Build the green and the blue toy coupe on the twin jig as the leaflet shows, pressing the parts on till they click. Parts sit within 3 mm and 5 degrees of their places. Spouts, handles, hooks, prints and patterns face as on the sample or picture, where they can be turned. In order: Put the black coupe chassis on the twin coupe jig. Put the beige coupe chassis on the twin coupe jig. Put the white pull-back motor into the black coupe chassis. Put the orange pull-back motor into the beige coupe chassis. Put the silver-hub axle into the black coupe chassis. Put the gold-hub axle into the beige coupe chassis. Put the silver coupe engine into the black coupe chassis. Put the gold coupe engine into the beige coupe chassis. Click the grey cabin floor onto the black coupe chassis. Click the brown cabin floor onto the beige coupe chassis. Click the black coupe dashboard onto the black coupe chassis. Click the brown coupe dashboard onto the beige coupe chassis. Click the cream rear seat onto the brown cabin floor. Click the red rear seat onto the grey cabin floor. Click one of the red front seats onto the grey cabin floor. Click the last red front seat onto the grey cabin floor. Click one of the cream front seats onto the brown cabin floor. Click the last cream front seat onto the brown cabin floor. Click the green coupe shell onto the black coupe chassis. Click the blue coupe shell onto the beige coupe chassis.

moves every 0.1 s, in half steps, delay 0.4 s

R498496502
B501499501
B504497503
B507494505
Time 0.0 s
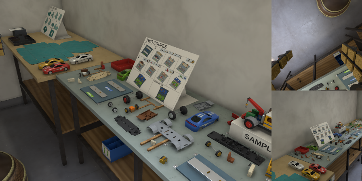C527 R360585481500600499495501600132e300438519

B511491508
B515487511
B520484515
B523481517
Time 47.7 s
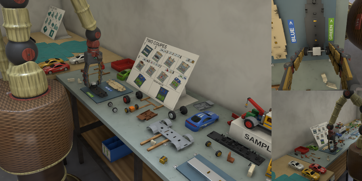C527 R445648570493600495420492441069e414488535

R500506498
R498502498
R496498496
R496498496502500498500
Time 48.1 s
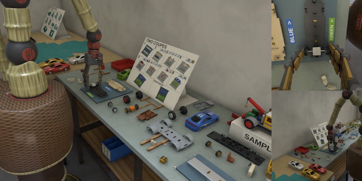C527 R445651570493600494420491441069e415490537

R498500496504500496500
R498502496507500493500
R498502496507500491500
R498502496505500491500
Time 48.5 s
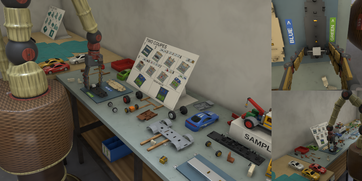C527 R445652570493600494420491441069e416490538

R498502498503500494500
R500502498502500498500
hold
hold
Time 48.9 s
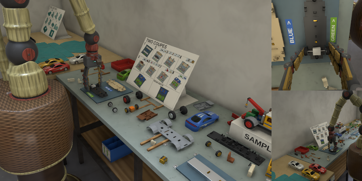C527 R444653569498600498420497440069e414490536

R500498498
hold
hold
hold
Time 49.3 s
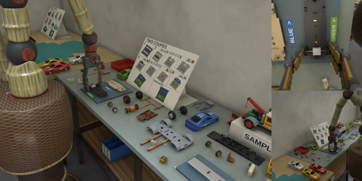C527 R444653569500600500420500441069e413490536

hold
hold
hold
hold
R500496498500500500510
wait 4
R498498498
hold
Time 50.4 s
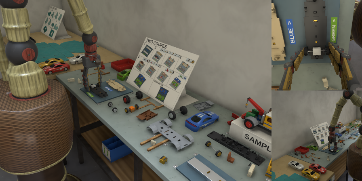C527 R444653570500600500420500441070e413489536

R498494496
R500488496
R500468496
R502444496
R514428485
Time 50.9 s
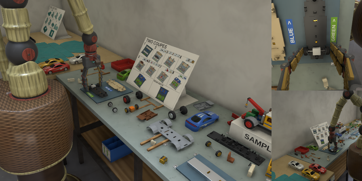C527 R444653570500600500420500440079e413490536

R528430469
R549448445
R571472426
R587490409
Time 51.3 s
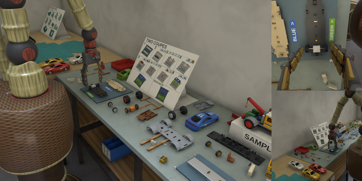C527 R445646569500600500420500440079e410486532

R596496400
R599498395
R601498393
R599498393498502498500
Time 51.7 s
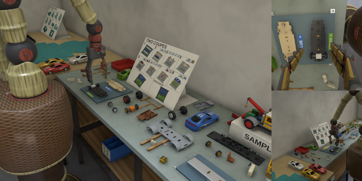C527 R456637558500600500420500440079e407482522

R601498395
R596502396
R592506402
R578516416
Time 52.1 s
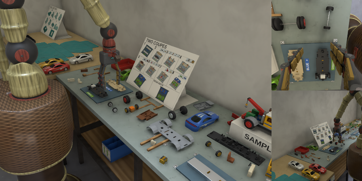C527 R475637537499600501420500440079e416483516

R560530436
R535536460
R516530480
R505514493
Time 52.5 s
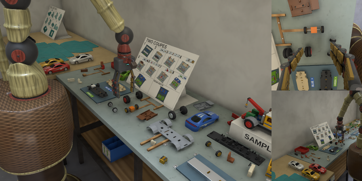C527 R494638517499600501419500441079e427486509

R498504498
hold
hold
hold
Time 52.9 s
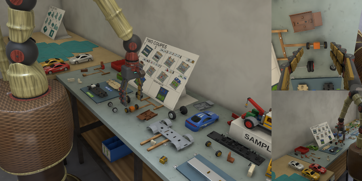C527 R501644510500600500419500441079e436491506

hold
R498498502
R496498504
hold
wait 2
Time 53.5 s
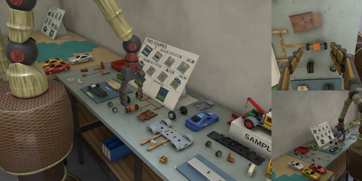C527 R501645510500600500419500441079e437492506

R498502500
R498508498
R498514498500498502500
R500516498
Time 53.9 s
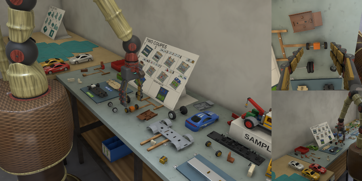C527 R501645510500600500419500441079e437492506

R500520500
R498520500
R496522500
R498520500
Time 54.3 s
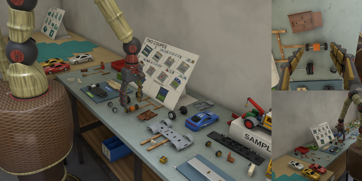C527 R501647510500600500419500441079e439493506

R498516500
R498508502
R496502502
hold
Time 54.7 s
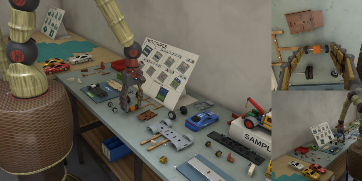C527 R501652510499600500420499440079e442496506

hold
hold
R498498500500500500484
hold
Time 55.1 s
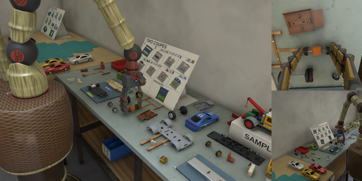C527 R501654510499600500420499440079e444497506

hold
hold
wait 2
R498496500
R498496500500500498492
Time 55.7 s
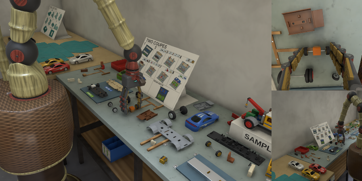C527 R501654510499600500420499440074e444497506

hold
hold
hold
R498496500500500500504
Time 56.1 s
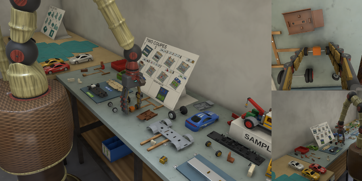C527 R501654510499600500420499440069e444497506

hold
hold
R498492502
R496482502
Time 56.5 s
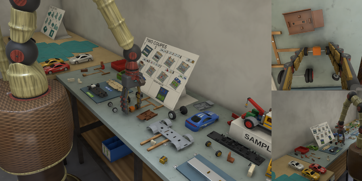C527 R501654510500600500420500440069e444497506

R496458502
R495438506
R492422519
R482424538
R470442565
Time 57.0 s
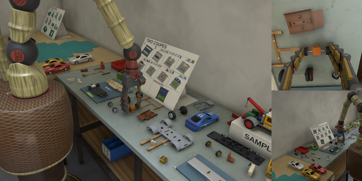C527 R501652510500600500420500440069e443496506

R462462588
R451484607500500502500
R448494617
R446498623
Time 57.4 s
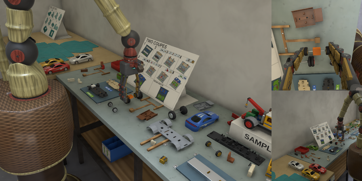C527 R499640513500600500420500441069e433489507

R445498625
R444498622
R444500622504502500500
R446502623
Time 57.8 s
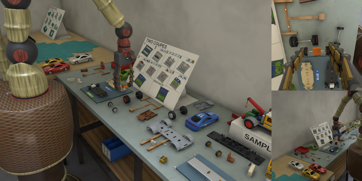C527 R491635534500600498419499441069e426486515

R448506621
R453520609502500502500
R459534594
R470548569
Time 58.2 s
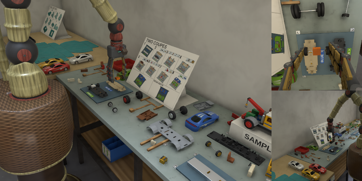C527 R481635558500600499419499441069e421486525

R481550544
R490538521
R495522506
hold
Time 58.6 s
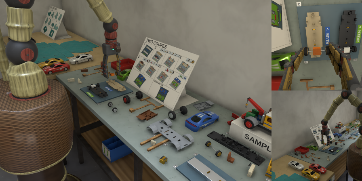C527 R470640583500600498419499442069e421490536

hold
hold
hold
hold
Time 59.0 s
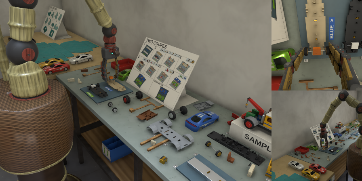C527 R469647587500600499419499442069e423494543

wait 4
R500498496
hold
R500496496
hold
hold
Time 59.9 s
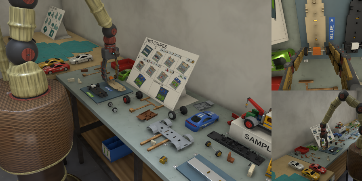C527 R469648587500600500419499442069e424494543

hold
R500498498498500504500
R500498498493498509500
R500500498491498511500
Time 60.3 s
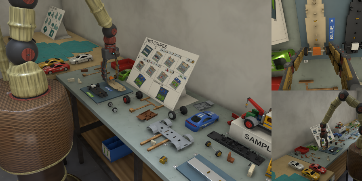C527 R469647587500600500419499442069e424494543

R500502498493498509500
R500506498
R498508496500500502500
R498510496
R498512498
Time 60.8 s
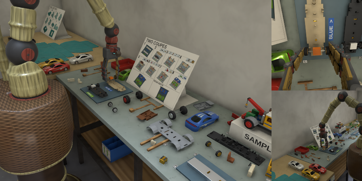C527 R469648587495600496420493441069e426496545

R500510498500500500500
R500506498
R500502498
R498500496
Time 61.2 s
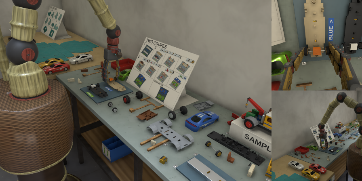C527 R469650587492600494420490441069e428498546

R496498496502500498500
R496498496505500494500
R496500496507500491500
R496502496507500491500
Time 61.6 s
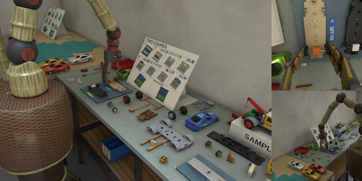C527 R469652587492600494420490441069e429499547

R498504496505500493500
R498504496502500496500
hold
hold
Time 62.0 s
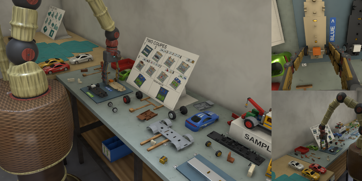C527 R469653587496600497420495441069e427498546

R500500498500500498510
R498500498500500498508
hold
hold
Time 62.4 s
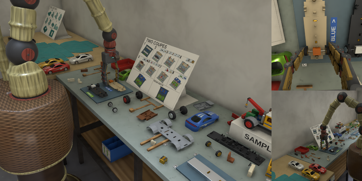C527 R469653587500600500420499441069e426497545

hold
R500496496
hold
R500490498
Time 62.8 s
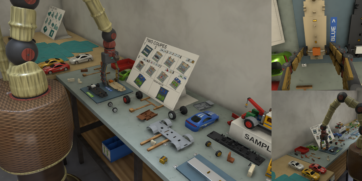C527 R468654587500600499420500441079e426497545

R500480498
R500458496
R499438490
R501426474
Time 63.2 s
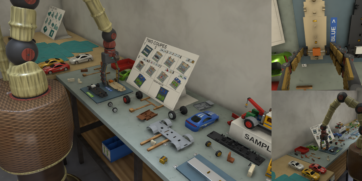C527 R469654587500600499420500441077e426497545

R502432452500502502500
R505454422500506502500
R508476398500508500500
R506492376500508500500
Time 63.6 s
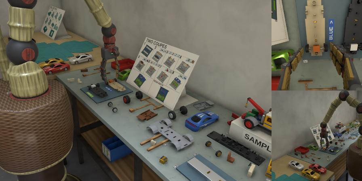C527 R469645586501600500420500441077e423493542

R507496366500510500500
R508498360498512500500
R508498360498512500500
R507500368498510500500
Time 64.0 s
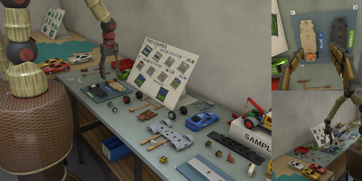C527 R470637570500600500417500444077e418487530

R506506380498508500500
R505520404496506500500
R504532430496504500500
R503532460
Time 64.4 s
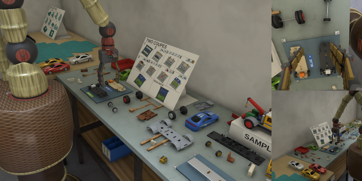C527 R471637542500600501413501450077e415483518

R502520482
R499508494
hold
hold
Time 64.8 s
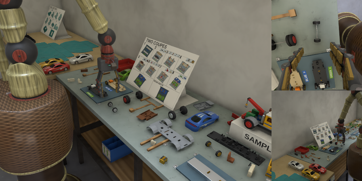C527 R472642525500600501412500453077e417484511

hold
R500498500
hold
R500498502
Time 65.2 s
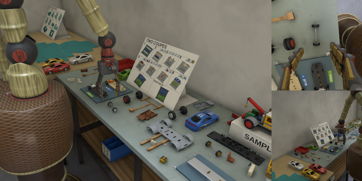C527 R472644523500600500412500453077e419485511

hold
hold
R498498500
hold
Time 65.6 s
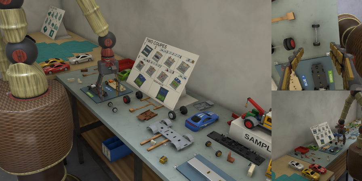C527 R472644524500600500412500453077e419485511

hold
R498500498500500500460
R498504498500500500460
R498508498500500500460
R498510500
R498512498500498500500
R498516498500498498461
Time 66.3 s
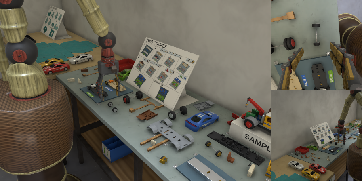C527 R472644524500600500412500453077e419485511

R498518498
R496518500500500500500
R496520500
R498522500
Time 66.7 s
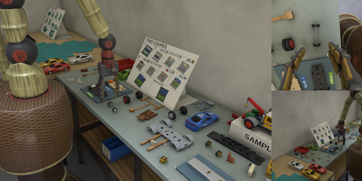C527 R472647524500600500412500453065e421487511

R500518498
R500512498
R498506498
hold
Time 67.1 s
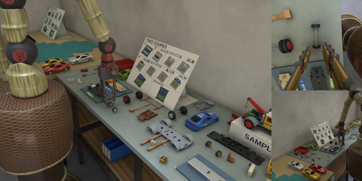C527 R472651524500600500412500453033e425489512

hold
hold
hold
hold
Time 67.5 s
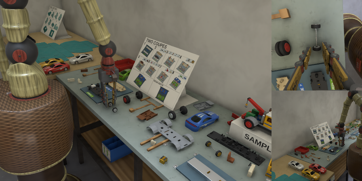C527 R472654524500600500412500453034e428491513

hold
R498496500
hold
hold
hold
R498496498500500500480
hold
hold
R498498500
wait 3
